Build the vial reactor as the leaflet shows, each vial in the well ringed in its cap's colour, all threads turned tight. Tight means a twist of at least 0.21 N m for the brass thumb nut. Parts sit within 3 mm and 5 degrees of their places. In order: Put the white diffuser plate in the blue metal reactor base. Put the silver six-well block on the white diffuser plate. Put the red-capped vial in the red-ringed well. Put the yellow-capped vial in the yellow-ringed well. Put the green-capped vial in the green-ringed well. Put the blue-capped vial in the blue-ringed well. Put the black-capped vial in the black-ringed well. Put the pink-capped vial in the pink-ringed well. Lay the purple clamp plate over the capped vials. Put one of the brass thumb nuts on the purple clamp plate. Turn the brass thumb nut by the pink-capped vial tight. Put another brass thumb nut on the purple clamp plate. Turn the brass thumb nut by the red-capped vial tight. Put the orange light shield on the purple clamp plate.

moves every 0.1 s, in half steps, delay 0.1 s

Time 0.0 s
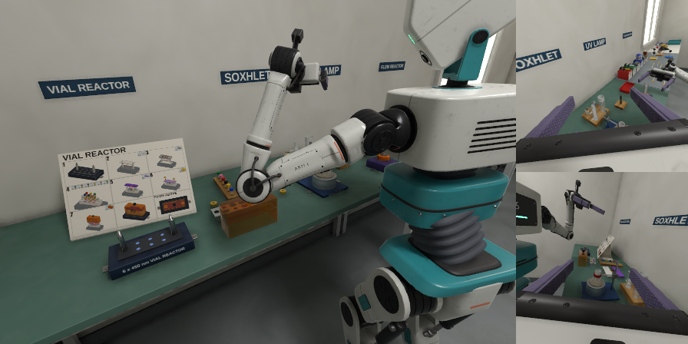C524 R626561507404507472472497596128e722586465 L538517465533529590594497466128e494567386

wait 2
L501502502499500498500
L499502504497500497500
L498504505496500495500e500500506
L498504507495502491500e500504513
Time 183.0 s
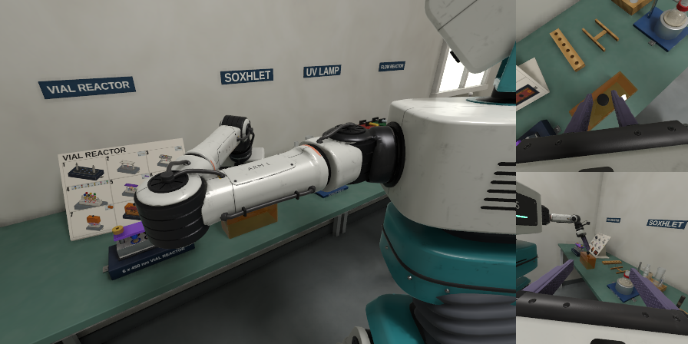C524 R636561440401507508508498600128e710587367 L486591426503586550600499494043e470541319

L501522497
L499528498
L500528500500500500460
L500520500500500500460
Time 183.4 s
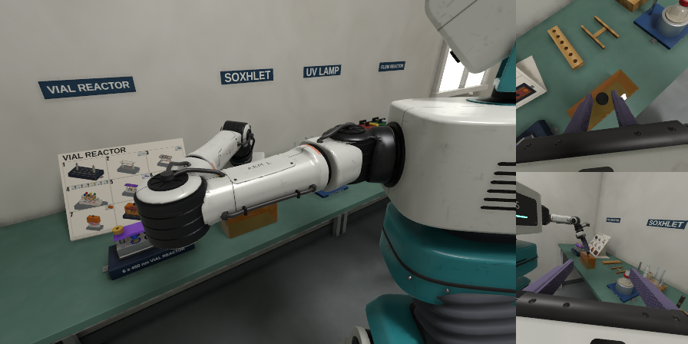C524 R636561440401507508508498600128e710587367 L486595426503587550600499494043e470540319

L500510500500500500460
L500504500500500500471
hold
hold
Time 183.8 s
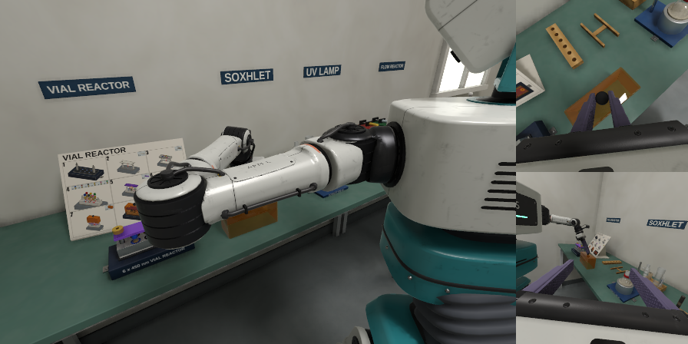C524 R636561440401507508508498600128e710587367 L486597426503586550600499494029e470540318

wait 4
L500482500
L497456499e499502503
L488426496e499506504
L478408491501498502500e499504503
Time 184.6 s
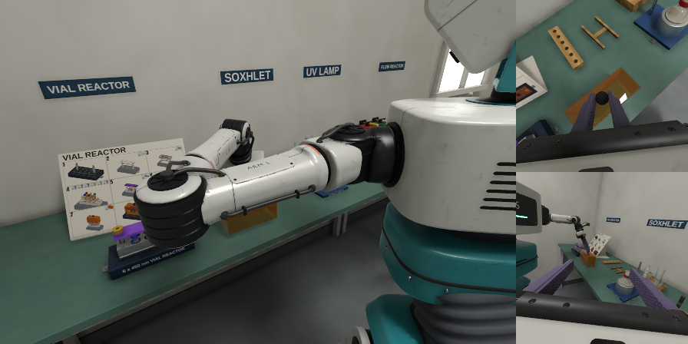C524 R636561440401507508508498600128e710587367 L486591426504587549600499494029e470540319

L460408485e501504496
L443416478502498499500
L428430471
L418444466
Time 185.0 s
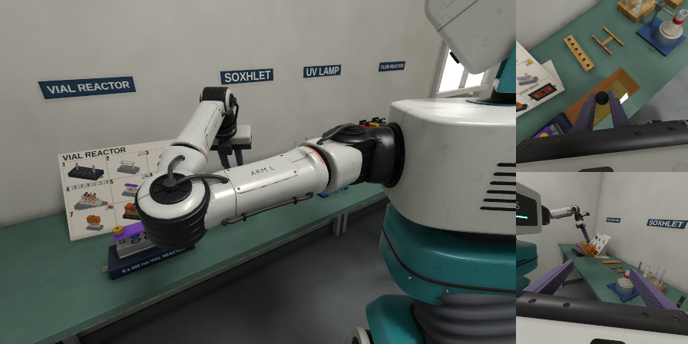C524 R636561440401507508508498600128e710587367 L476572422503587550600499495029e470541319

L412460462501498502500
L407470461e504504494
L404480463
L404486463500498500500
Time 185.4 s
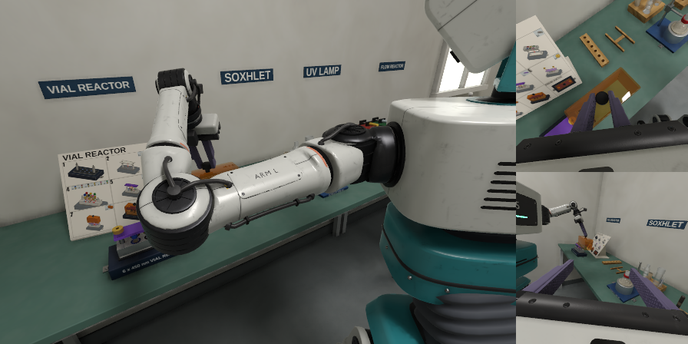C524 R636560440401507508508497600128e710587367 L456564413503587550600499496029e472541316

L402490459
L404492458501498502500e495496508
L403496461e492496513
L404498463501496502500e491492516
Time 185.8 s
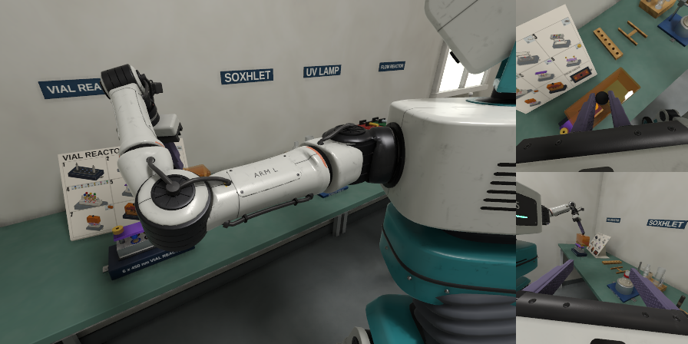C524 R636561440401507508508498600128e710587367 L434562404503586550600499497029e471540317

L407502461e485488524
L415508465
L439516478
L464522488
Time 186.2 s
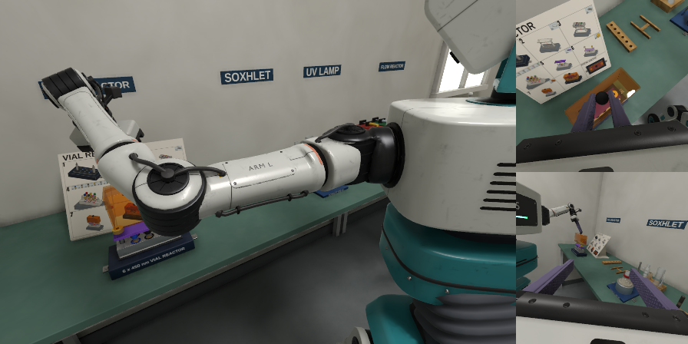C524 R636561440401507508508498600128e710587367 L415563396502586551600499498029e469538322

L485516495
hold
hold
L500498500
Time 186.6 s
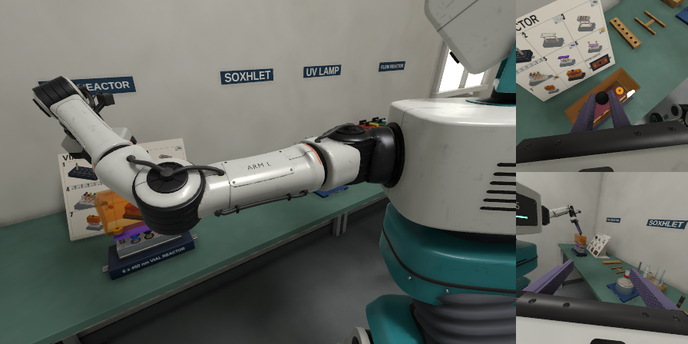C524 R636561440401507508508498600128e710587367 L412566395501586550600500498029e468538323

hold
L500504500499500498500
L502514499
L502534499499500498500
L500550500
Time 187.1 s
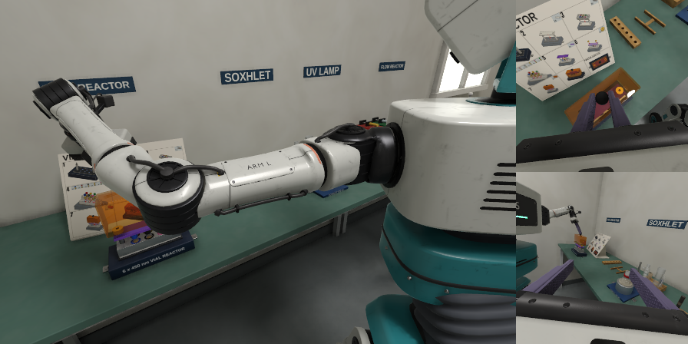C524 R636561440401507508508498600128e710587367 L412568395502587550600499498029e468538323

L500560500
L500562500
L501552497e506530494
L501540497e503522497
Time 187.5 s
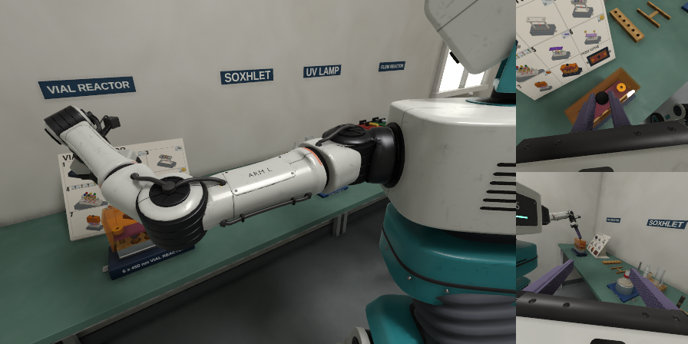C524 R636561440401507508508498600128e710587367 L412581395502587550600498498029e470543320

L500530500
L500520500
L502508499
L502502499
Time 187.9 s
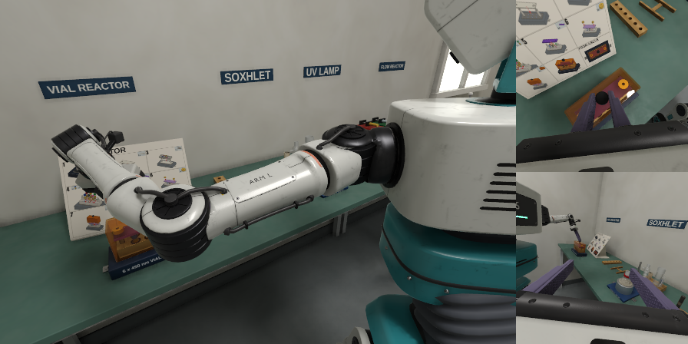C524 R636561440401507508508498600128e710587367 L412588395502587550600498498029e470547320

hold
hold
L500500500502500499512
hold
hold
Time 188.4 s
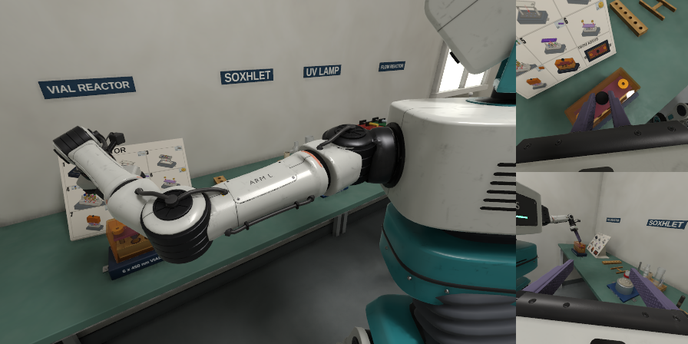C524 R636561440401507508508498600128e710587367 L412588395502587550600498498029e471547319

L500500500499500498500
hold
hold
L500490500
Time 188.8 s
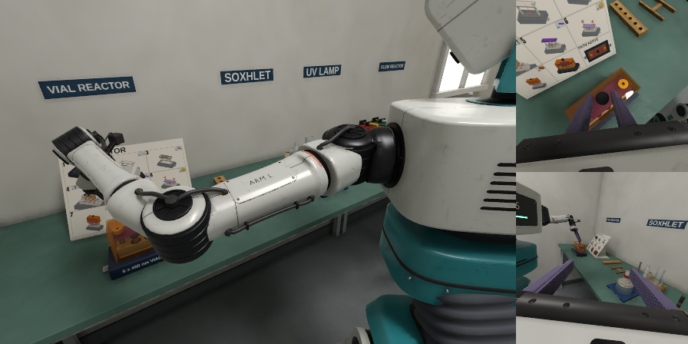C524 R636561440401507508508498600128e710587367 L412588395503586550600498498041e470547319

L500474500
L511456507
L528444518501498502500
L547446530e504494492
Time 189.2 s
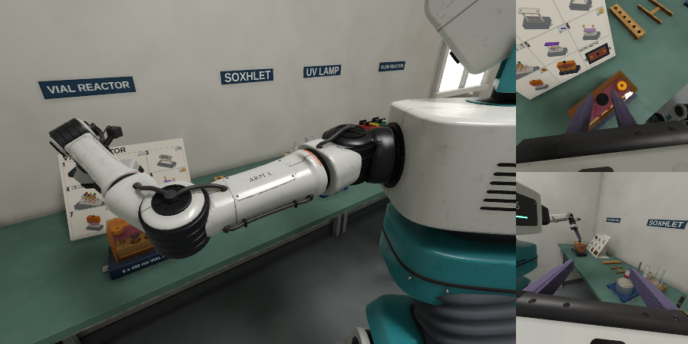C524 R636561440401507508508498600128e710587367 L413583396503586550600498498041e470545320

L561458540502498499500
L570470547502498499500
L575476549503496501500
L575480547
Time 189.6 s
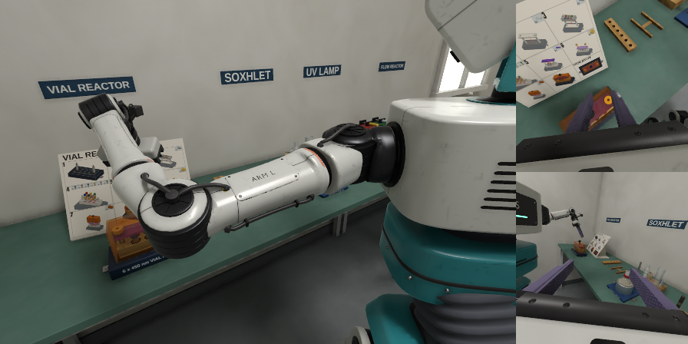C524 R636561440401507508508498600128e710587367 L426573404501586551600499500041e471544318

L567482544502498499500
L556486537e498504505
L542490527502500499500e496506508
L525494516502500499500e499502503
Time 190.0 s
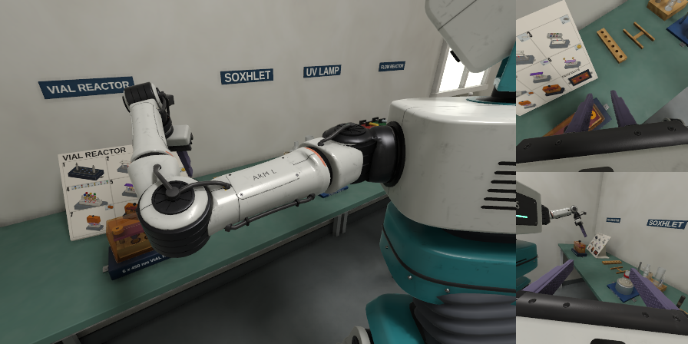C524 R636561440401507508508498600128e710586367 L441569413499586552600500503041e471543317

Le500500500
hold
hold
hold
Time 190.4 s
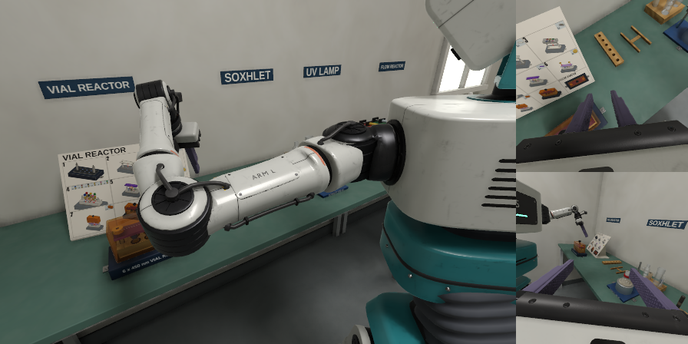C524 R636561440401507508508498600128e710586366 L444568416499585552600500503041e471543318

hold
hold
hold
hold
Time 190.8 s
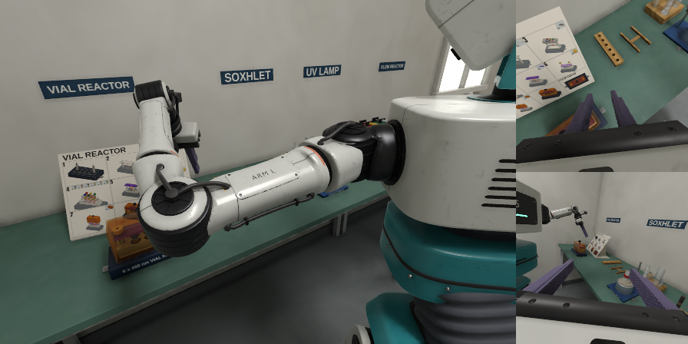C524 R636561440401507508508498600128e710586366 L444568416499585552600499503041e471543318

hold
hold
hold
hold
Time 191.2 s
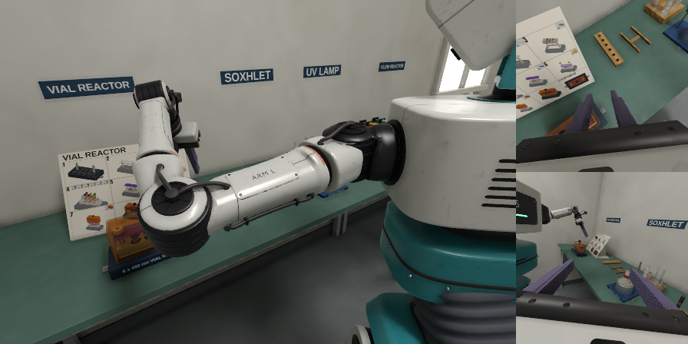C524 R636561440401507508508498600128e710586366 L444568416499585552600499503041e471543318

done
